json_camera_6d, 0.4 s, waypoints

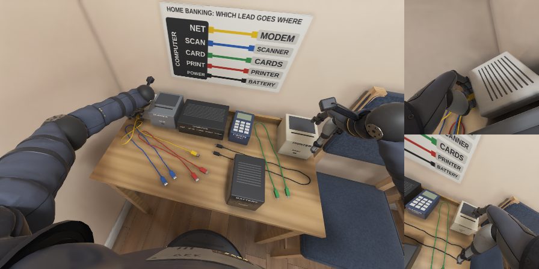R 350 -1 534, -13 53 84, 40 -74 54, 96, tips 15 -12 123, 23 106 124, 6 106 125, -10 41 66, -21 39 60. L -318 -95 861, 2 46 89, 98 15 -10, 11, tips 12 -35 123, 23 -61 124, 5 -62 124, -10 -43 56, -22 -41 51. Base. Head 9 54. Camera 685, 0 -58 -81
{"right": {"position": [0.350, -0.001, 0.534], "rotation": [-0.906, -0.406, 0.122, 0.405, -0.741, 0.535], "gripper": 0.096, "thumb": [0.015, -0.012, 0.123], "index": [0.023, 0.106, 0.124], "middle": [0.006, 0.106, 0.125], "ring": [-0.010, 0.041, 0.066], "little": [-0.021, 0.039, 0.060]}, "left": {"position": [-0.318, -0.095, 0.861], "rotation": [0.174, -0.878, 0.445, 0.985, 0.146, -0.096], "gripper": 0.011, "thumb": [0.012, -0.035, 0.123], "index": [0.023, -0.061, 0.124], "middle": [0.005, -0.062, 0.124], "ring": [-0.010, -0.043, 0.056], "little": [-0.022, -0.041, 0.051]}, "base": [0.000, 0.000, 0.000], "head": [0.150, 0.950]}

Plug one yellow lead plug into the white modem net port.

{"right": {"position": [0.351, -0.002, 0.537], "rotation": [-0.906, -0.406, 0.122, 0.405, -0.740, 0.537], "gripper": 0.096, "thumb": [0.015, -0.012, 0.123], "index": [0.023, 0.106, 0.124], "middle": [0.005, 0.106, 0.125], "ring": [-0.010, 0.041, 0.066], "little": [-0.020, 0.038, 0.061]}, "left": {"position": [-0.316, -0.094, 0.863], "rotation": [0.183, -0.880, 0.439, 0.983, 0.151, -0.106], "gripper": 0.018, "thumb": [0.012, -0.031, 0.123], "index": [0.023, -0.065, 0.125], "middle": [0.005, -0.066, 0.125], "ring": [-0.011, -0.042, 0.056], "little": [-0.021, -0.041, 0.051]}, "base": [0.000, 0.000, -0.001], "head": [0.148, 0.950]}
